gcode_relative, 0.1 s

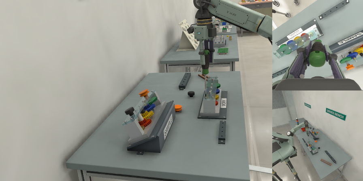R 668 132 271, 0 1 -100, 71 70 1, 33. Base. Camera 915 1337 568, 5 -95 -32, -99 -2 -11

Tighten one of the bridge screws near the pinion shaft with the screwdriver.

G91 G1 X1.1 Y1.4 Z0.0 A-0.1 B0.2 C-12.1 S0.3
